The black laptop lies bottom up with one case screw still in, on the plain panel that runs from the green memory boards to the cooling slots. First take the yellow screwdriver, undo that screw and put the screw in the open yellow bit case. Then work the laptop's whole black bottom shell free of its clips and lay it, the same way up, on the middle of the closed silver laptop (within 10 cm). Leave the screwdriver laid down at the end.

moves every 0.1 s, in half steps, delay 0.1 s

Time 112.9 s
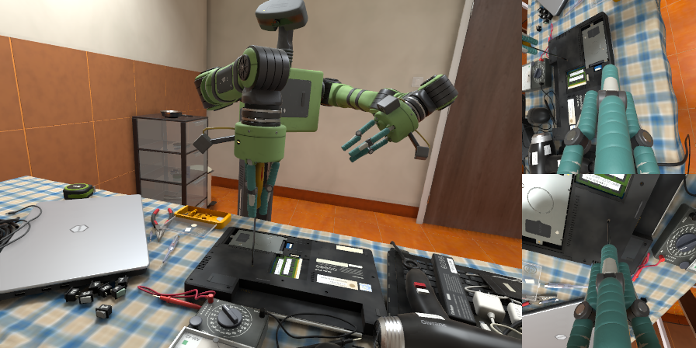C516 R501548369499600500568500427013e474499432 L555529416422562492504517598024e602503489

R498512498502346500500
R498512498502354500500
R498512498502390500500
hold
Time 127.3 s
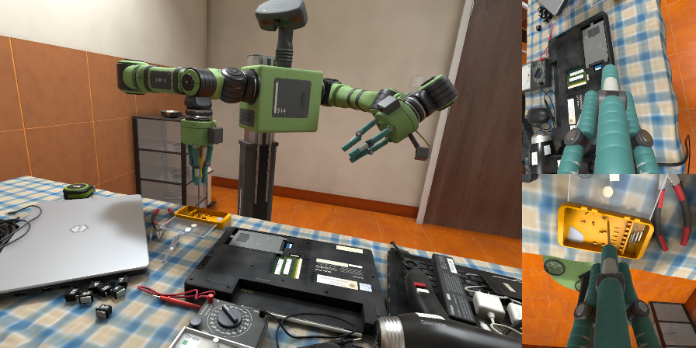C516 R464554425500600500411500454013e410494469 L555529415422562492504517598024e602503489

R492482504
R494470502
R496464500
R498466500
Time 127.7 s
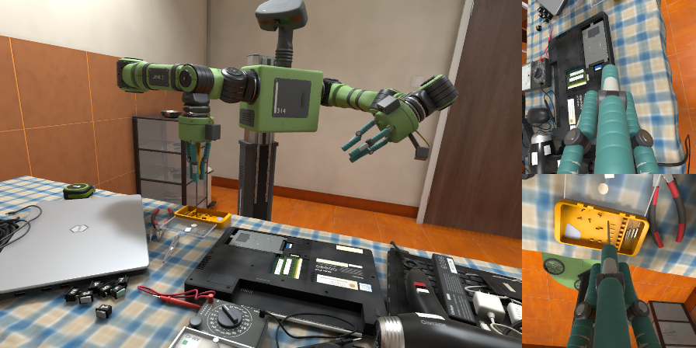C516 R463551426500600500411500454013e409493470 L555529415422562492504517598024e602503489

R498476502
hold
hold
hold
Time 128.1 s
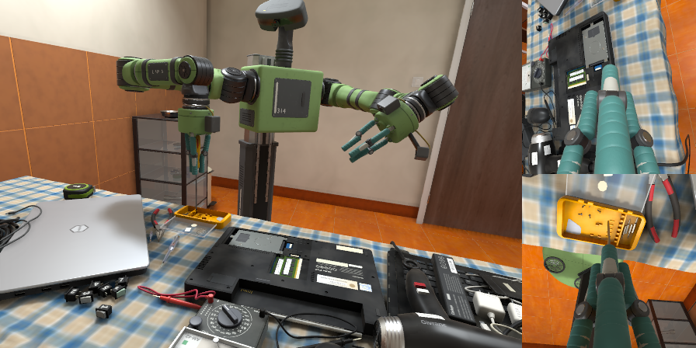C516 R463547426500600500411500454013e409493470 L555529415422562492504517598024e602503489

hold
R506494500500502498500
R514486499500506496500
R528472497502510492500
R540462495503516486500
R560454492505524480500
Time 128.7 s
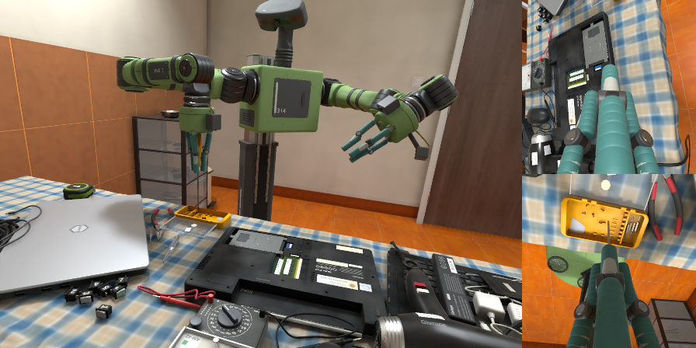C516 R464545426502600500410501456013e410493470 L555529415422562492504517598024e602503489

R582450491505534476500
R605452486507540470500
R621458482507546466500
R633466479509550462500
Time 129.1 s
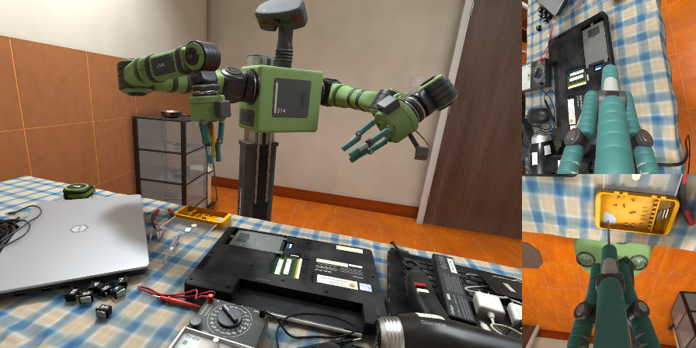C516 R475538424513599501405513470013e413495464 L555529415422562492504517598024e602503489

R643472477509554460500
R647474477510556458500
R649474475510556458500
R641480475510554458500
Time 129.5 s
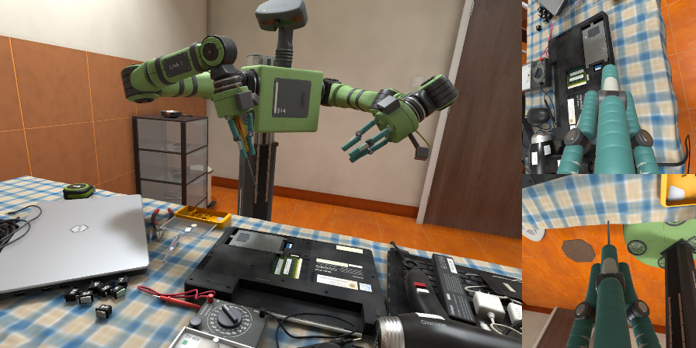C516 R496533421533595500405533498013e420499455 L555529415422562492504517598024e602503489

R633488477507552460500e543520464
R619502478507548464500
R601514480505542466500
R579524481505534472500
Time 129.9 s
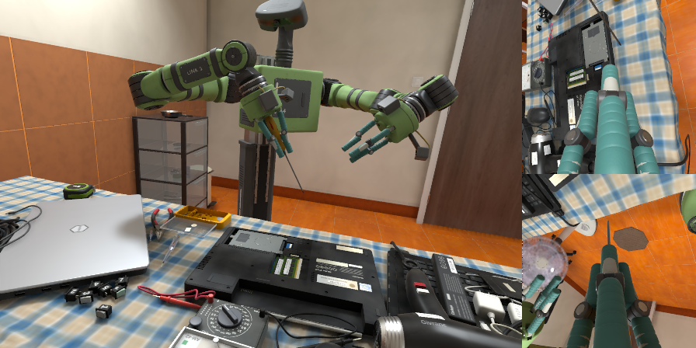C516 R520531417552585491419552528013e429504448 L555529415422562492504517598024e602504489

R559530484505528478500
R538528489503520484500
R524522493502514490500
R514514497
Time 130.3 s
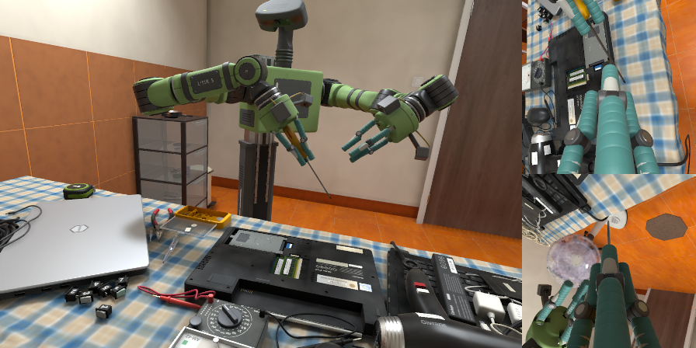C516 R529535414559579485430560540013e431506447 L555529415422562492504517598024e602504489

hold
hold
hold
hold
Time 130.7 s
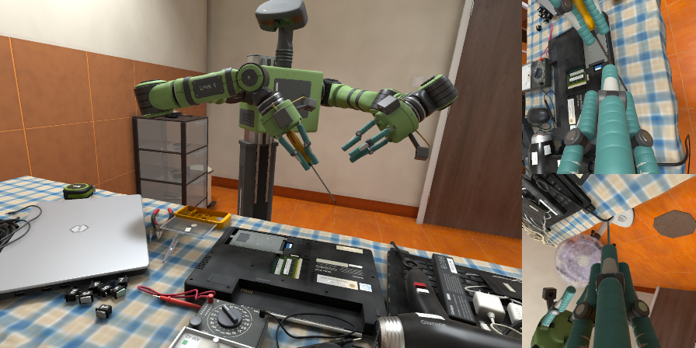C516 R531537414561578484433561542013e432508447 L555529415422562492504517598024e602504489

L492506500
L484514497
L466530497
L454542494
L442550494
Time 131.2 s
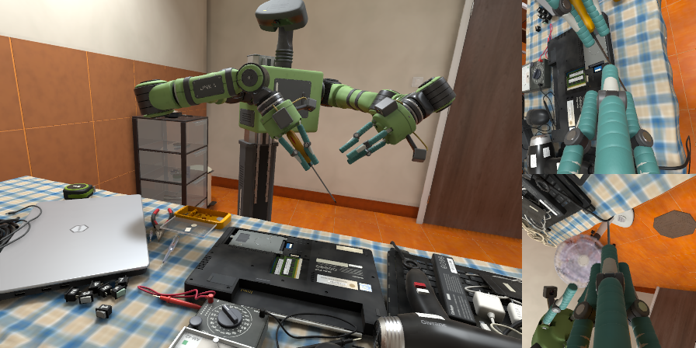C516 R531537414561578484433561542013e432508447 L553531415422562492504517598024e602505489

L440550494
L444546494
L454538494
L462532497
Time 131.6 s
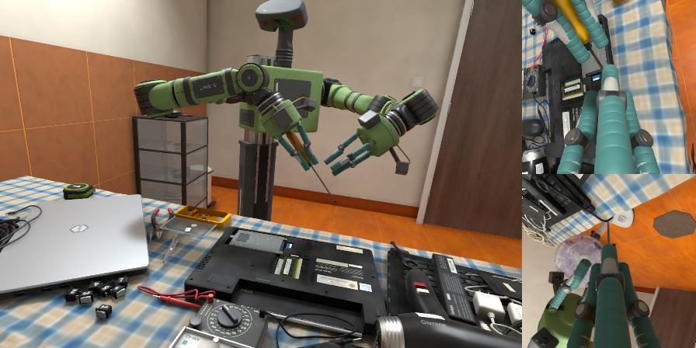C516 R531537414561578484433561542013e432508447 L544539414422562492504517598024e598509488

L470524497
L478518497
L484512497
hold
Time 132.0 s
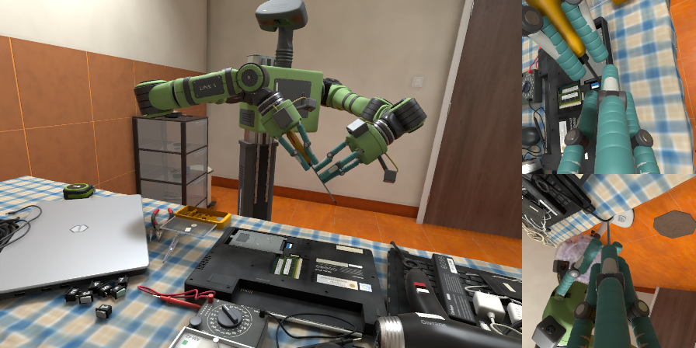C516 R531537414561578484433561542013e432508447 L539543414422562492504517598024e595511487

L496504500
hold
hold
hold
L500500500500500500476
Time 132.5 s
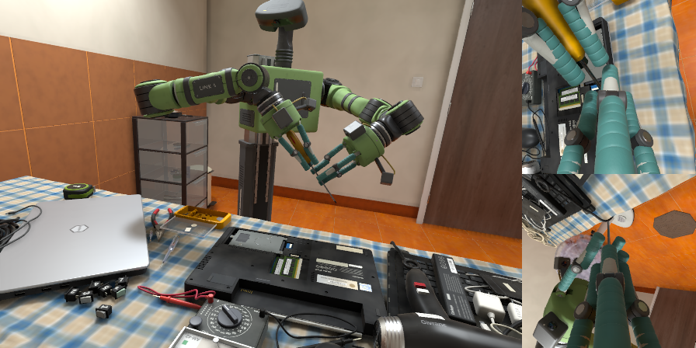C516 R531537414561578484433561542013e432508447 L538544413422562492504517598024e594511487

hold
hold
hold
hold
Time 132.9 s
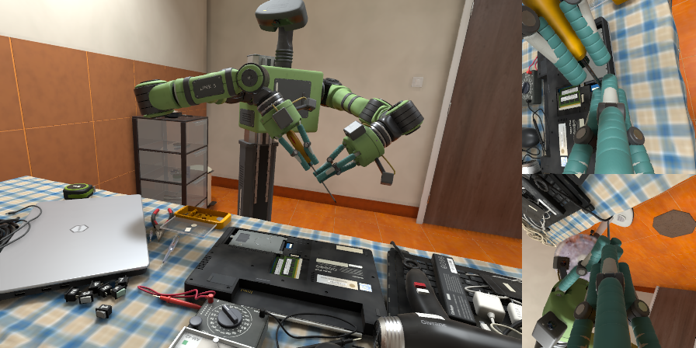C516 R531537414561578484433561542013e432508447 L538544413422562492504517598006e594511487

hold
R500500498498500500525
hold
R500500500
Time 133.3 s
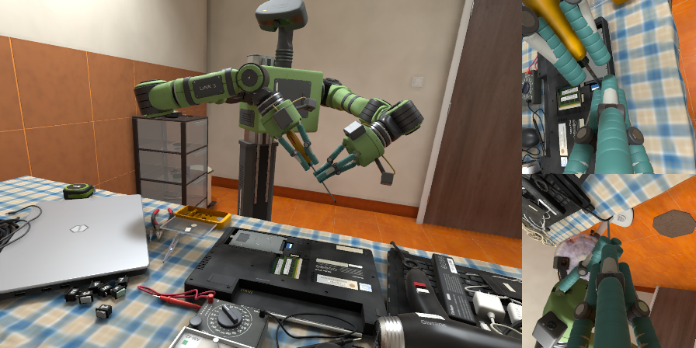C516 R531537414561578484433561542019e432508447 L538544413422562492504517598006e594511487

hold
hold
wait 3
R496494502
R488486504
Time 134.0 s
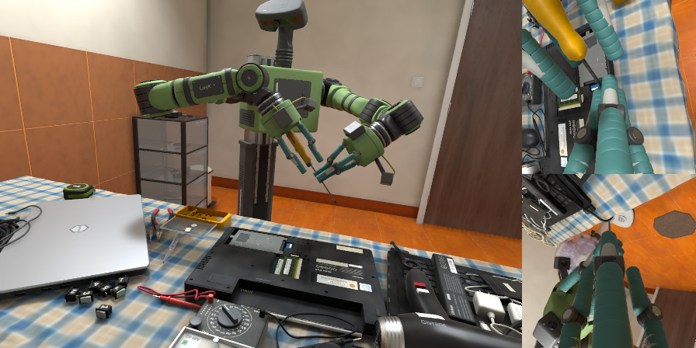C516 R531537414561578483433561542038e432508447 L538544413422562492504517598005e594511487

R478472505
R468460509
R458446512
R447432516
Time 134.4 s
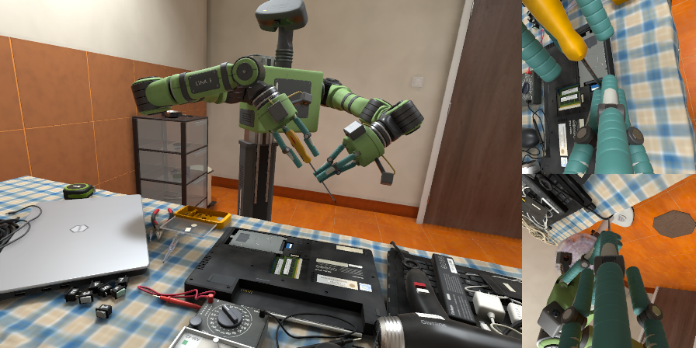C516 R527532415561578483433561542038e430506448 L538544413422562492504517598005e594511487

R439420518
R433414518
R439420518
R449434514
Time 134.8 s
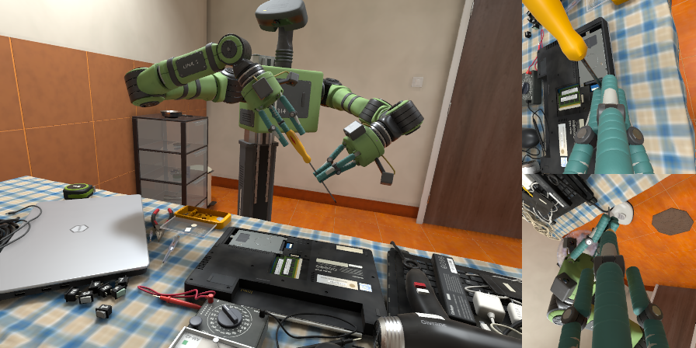C516 R518520417561577483433562542038e424501452 L538544413422562492504517598005e594511487

R466456511
hold
hold
hold
